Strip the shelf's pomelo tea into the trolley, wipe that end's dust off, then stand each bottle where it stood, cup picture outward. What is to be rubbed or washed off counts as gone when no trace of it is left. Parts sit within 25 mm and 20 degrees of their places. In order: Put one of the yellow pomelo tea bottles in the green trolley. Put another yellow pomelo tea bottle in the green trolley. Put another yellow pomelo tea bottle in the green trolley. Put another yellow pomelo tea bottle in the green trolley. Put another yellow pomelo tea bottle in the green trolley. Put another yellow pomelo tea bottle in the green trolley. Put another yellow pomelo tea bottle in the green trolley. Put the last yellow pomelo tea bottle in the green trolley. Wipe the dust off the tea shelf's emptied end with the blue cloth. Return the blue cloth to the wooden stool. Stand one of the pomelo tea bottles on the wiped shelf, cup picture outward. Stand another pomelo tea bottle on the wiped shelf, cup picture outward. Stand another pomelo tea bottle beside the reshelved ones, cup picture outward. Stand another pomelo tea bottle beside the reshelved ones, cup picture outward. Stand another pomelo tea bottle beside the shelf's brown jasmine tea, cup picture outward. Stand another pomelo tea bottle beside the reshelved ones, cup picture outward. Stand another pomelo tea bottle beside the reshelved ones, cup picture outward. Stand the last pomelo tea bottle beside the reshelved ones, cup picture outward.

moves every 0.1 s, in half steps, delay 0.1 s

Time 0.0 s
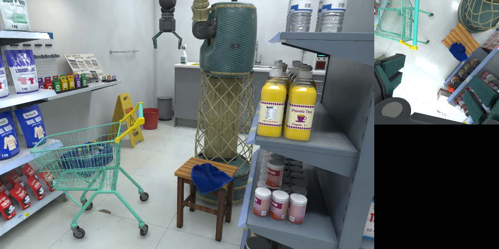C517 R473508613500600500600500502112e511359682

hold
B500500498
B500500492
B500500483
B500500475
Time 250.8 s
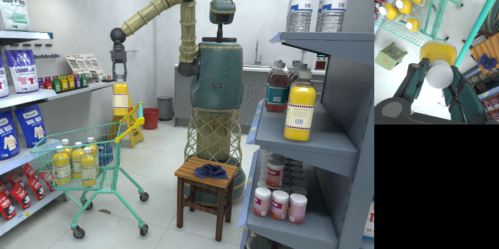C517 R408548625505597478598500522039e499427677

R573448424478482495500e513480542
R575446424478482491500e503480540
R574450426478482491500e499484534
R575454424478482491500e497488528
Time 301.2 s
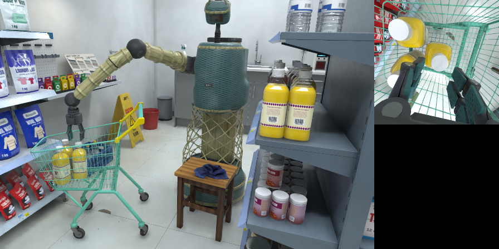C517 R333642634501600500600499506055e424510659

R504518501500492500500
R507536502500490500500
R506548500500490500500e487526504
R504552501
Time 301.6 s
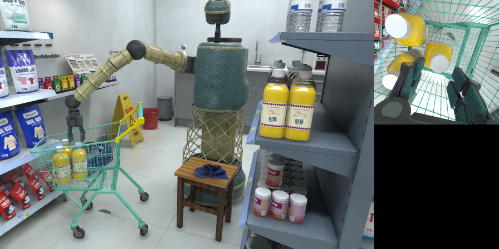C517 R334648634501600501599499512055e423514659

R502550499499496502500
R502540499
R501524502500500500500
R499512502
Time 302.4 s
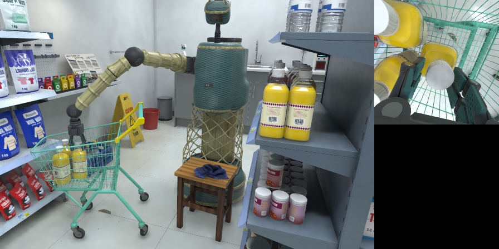C517 R334659634500600500599500514055e421521659

hold
R500498500500500500460
R500498500500500500460
R502498499500500500460
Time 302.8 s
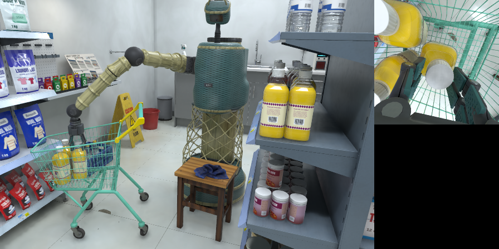C517 R334658634500600500599500514040e421521659

R504500499500500500490
R502500499499500498490
R502500499499500498490
R502500499
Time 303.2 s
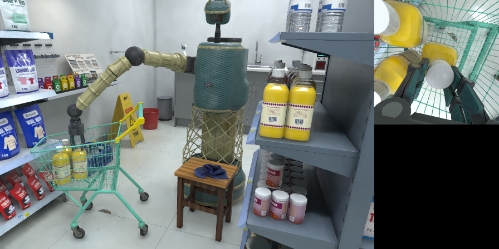C517 R334658634499600500599501514040e421521659

hold
R502496499
R502490499
R502476499
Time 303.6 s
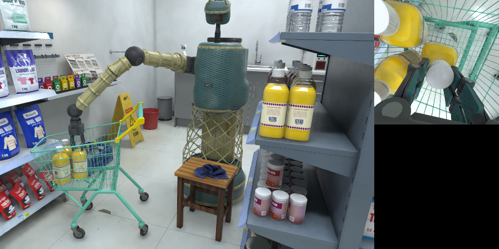C517 R334658634499600500599501514040e421520659

R500456500
R497432503e509452504
R501410502e514436504
R500396500e518432503
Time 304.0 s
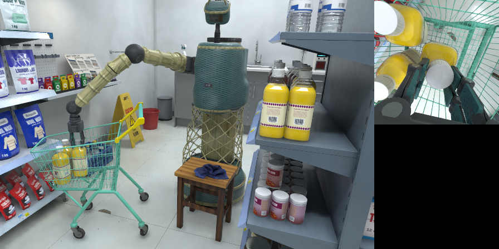C517 R334652634501600500599499514040e422515660

R500386500e524428504
R502382499e528426505
R502378499e527428507
R502376499e527430509
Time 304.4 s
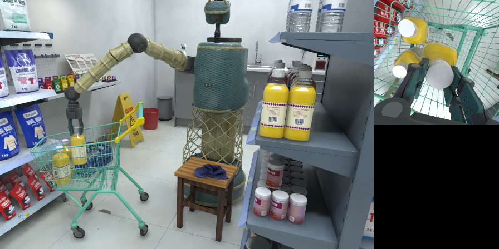C517 R334627634501600500599499514040e428496662

R500376500e530432510
R503378497e532434512
R507378496e532436512
R518384484498498501500e539438512
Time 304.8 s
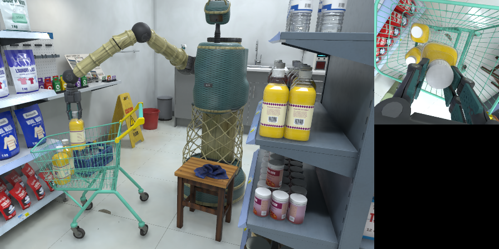C517 R334606634501600500599499514040e433485664

R537394469494494502500e544438510
R555410453492490500500e550440509
R571428441489488499500e552446506
R579444434487488497500e550452507
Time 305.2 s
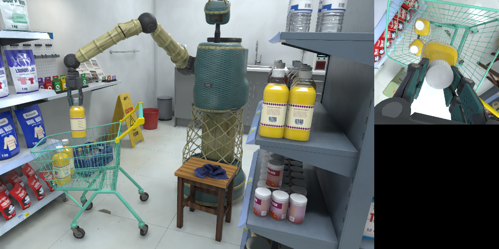C517 R343583626502600495598500519040e445469667

R581450432487488497500e548456507
R583450433486486496500e544458508
R583450433484486496500e543460511
R584450435484488496500e539462514
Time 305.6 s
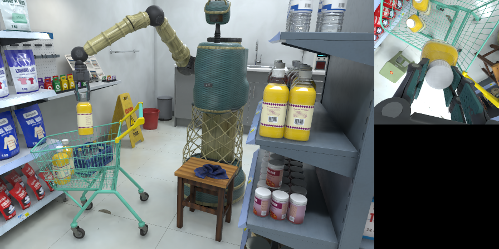C517 R359575613505599486596499527040e452462668

R585450433484488496500e537464514
R585452433484488494500e531468514
R584452437484488494500e529470515
R587452438483488492500e527472515
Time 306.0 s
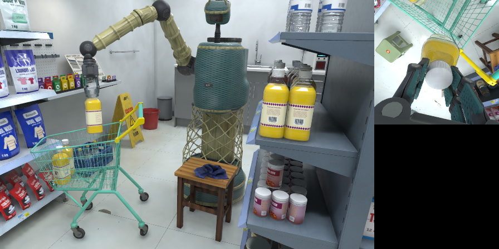C517 R377566598510596475593500536040e461454671

R587452438483488492500e523474516
R587454438481488493500e519474517
R587456440481488491500e516476518
R589456440480488489500e512478520
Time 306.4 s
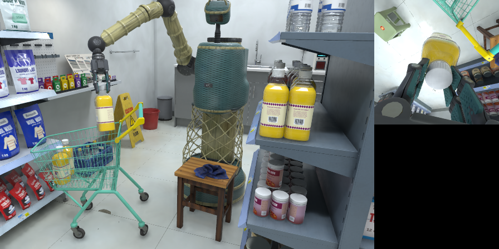C517 R398557582519591464589500546040e468448674

R588456442478490489500e506478521
R588458444478490489500e504478522
R593456445478490488500e498482521
R597458446479490485500e495486518
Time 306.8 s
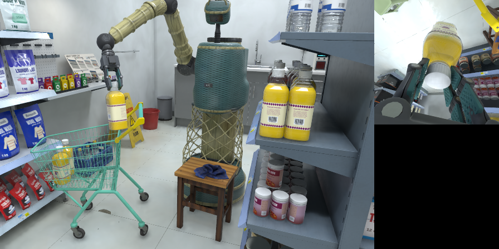C517 R417550570529583453585500553040e470444678

R598462448477490484500e492488517
R597462452477490484500e488490516
R597464454477490484500e483494513
R595464455479490483500e482498509
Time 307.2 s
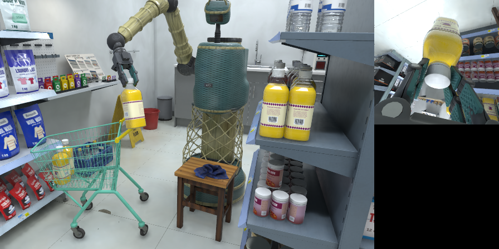C517 R439543558541572444581500559040e469442681

R598466456481490483500e482502503
R600466455481488485500e485504498
R600466457481488485500e488508493
R600468457483486484500e490514488
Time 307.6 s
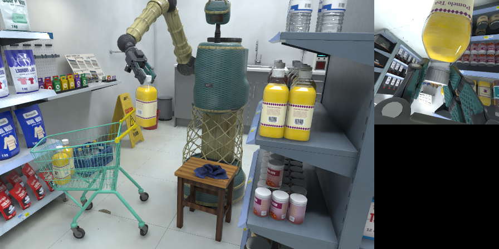C517 R460537548553559439575500566040e468443680

R602470457485486483500e493518481
R602468457486486485500e496520478
R601468459486486485500e499522475
R599468462487486485500e502526470
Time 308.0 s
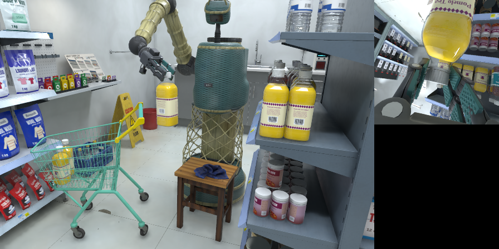C517 R480532539564547439569500572039e468446677

R599468460487484485500e505528467
R601470459487484485500e509534464
R603470461487484485500e510536462
R603470461489484484500e515538458
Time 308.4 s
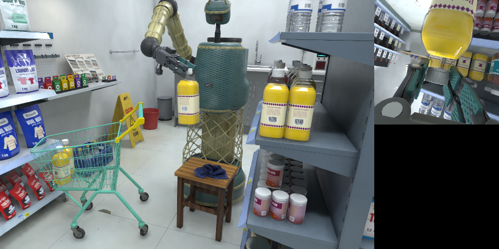C517 R505527529576534445559500581039e471454667

R601470461489484484500e519542457
R599472462490486486500e521546457
R597472462490486486500
R594472465491486484500
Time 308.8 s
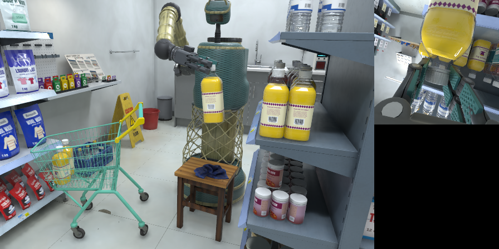C517 R525522521584525452550500587039e476461660

R585480470491490484500
R570488474492494486500
R555490482494498487500
R540492489497500490500
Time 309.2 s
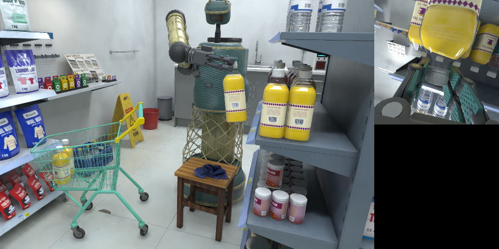C517 R544519514590514458542500591039e483471652

R525494493496500495500e499516490
R512494497
R500494500499500496500
R499492502499500496500
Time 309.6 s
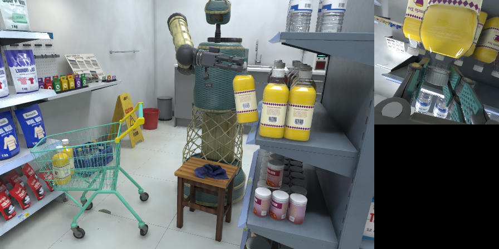C517 R550519512590511458542500591039e485474649

hold
R499494502497500497500
hold
R499494502
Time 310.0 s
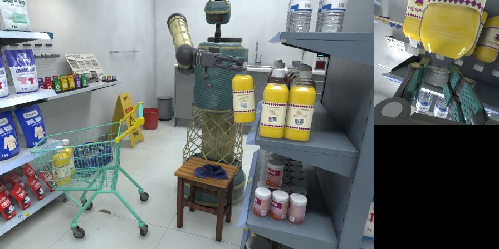C517 R550519512590510458542500591039e484474649

R501494502499502496500
R504494501499504498500
R508494500502504501500
R516496498503508503500
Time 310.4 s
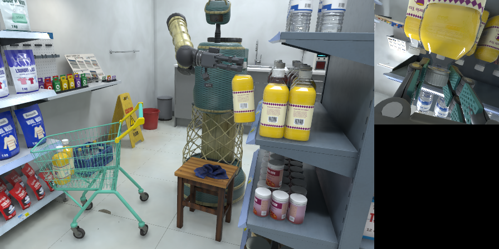C517 R550519511590510457544500590039e485473650

R522496496504512505500
R526496495507516509500
R539496489508516508500e538478510
R560496483506514507500e533496499
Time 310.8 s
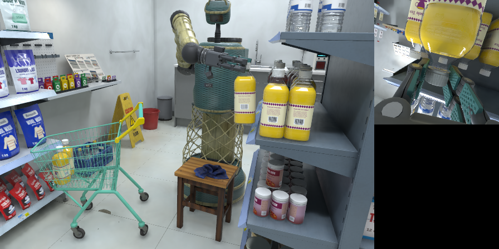C517 R554519510585516450551499586039e490469652

R573498478505510505500e528514490
R576498475e519532478
R571498478e509540474
R559498481e514536477
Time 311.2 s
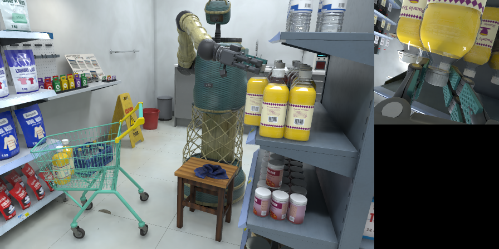C517 R571520504580523445557498582039e498474648

R546500485e520530484
R537502490e517524487
R524506495e503522489
R510506499e490516493
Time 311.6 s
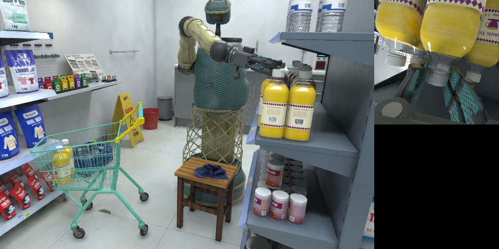C517 R581522501580522445557498582039e501480645

R501504502e486510496
Re491506496
hold
R502506501
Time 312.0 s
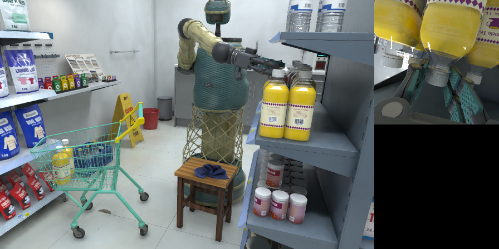C517 R581522501580522445557498582039e500481645

hold
R500508500501500502516
hold
hold
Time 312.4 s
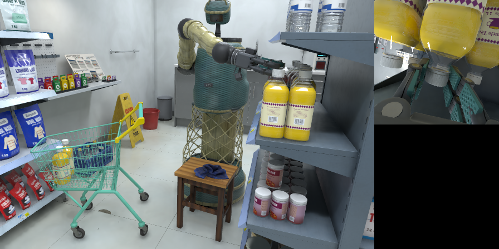C517 R581522501580522445557498582044e500481644

hold
hold
hold
R495500504
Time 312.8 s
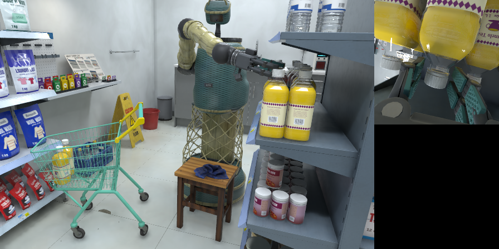C517 R581523501580522445557498582055e500481644

R486498510
R469494521e461476515
R452490536e440462523
R429488545499500502500e428452533
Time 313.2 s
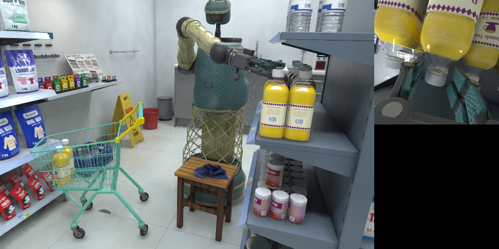C517 R578523503580523444557498582055e496478646

R412492548499498504500e427452537
R403502548504498505500e432454540
R402512550507496509500e443456541
R405518554508494512500e452458543
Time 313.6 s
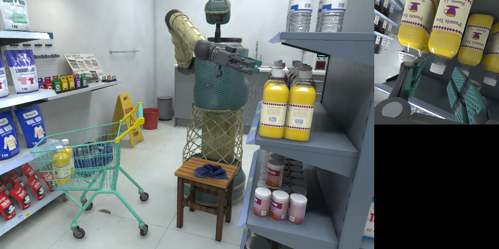C517 R558522515579525445557499582055e476466656

R403520554508496514500
R401520555508496512500
R403522554510496512500e466464541
R402524552510496514500e469468538
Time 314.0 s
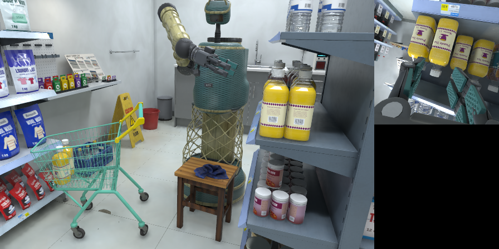C517 R536526527578535448555500583055e467457666

R404524552510494514500e475470538
R404524552508494514500e479472535
R402524552508494514500e481474535
R402526552511494516500e482478532
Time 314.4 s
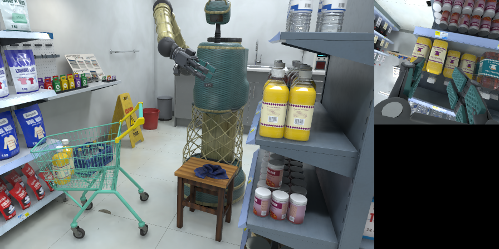C517 R518531537576544452553500585055e462453672

R404526550511496516500e485480529
R404528550511496516500e486482525
R402528550509494516500e488486522
R402528550509494516500e489488520
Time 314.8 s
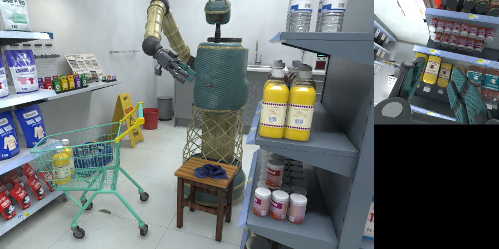C517 R494537549572556459550500587055e456448680

R401530548511494516500e490492515
R403530546511494518500e491494513
R403532546509494518500e493496510
R401532547509492518500e491498507
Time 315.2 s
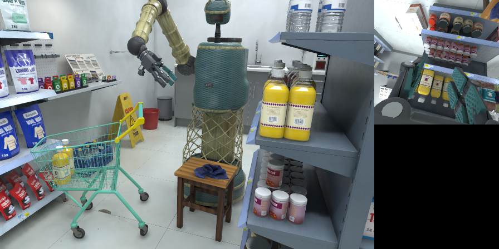C517 R473544560566566466546500589055e453446684

R401532547510492520500e498500501
R400536543510492520500e521500488
R402538542510492522500e529502479
R403538540510492522500e536506471
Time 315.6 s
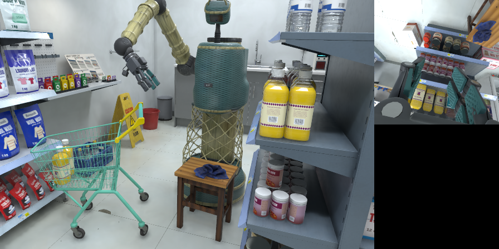C517 R451552570558577474541500591055e454446682

R401540540510492522500e531512469
R403542540510492522500e533518464
R403542540508492523500e525522464
R403542540508490523500e527526461
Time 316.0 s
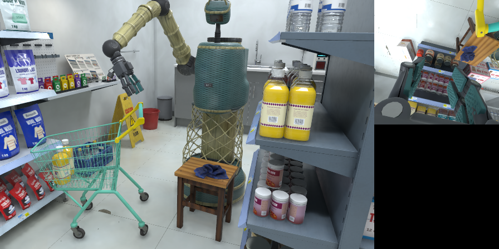C517 R433559578549585481536500593055e459448678

R406542541508488521500e512528468
R408544542507488519500e505530467
R405544545505490519500e503532468
R407544547505490517500e495532474
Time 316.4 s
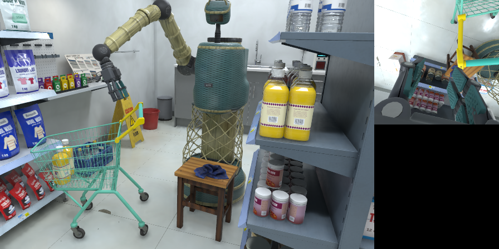C517 R410570588536593490528500596055e460456669

R407544547505488517500e496536470
R408544549504488515500e487536475
R410544548502488516500e485538477
R410542550502488516500e483540478
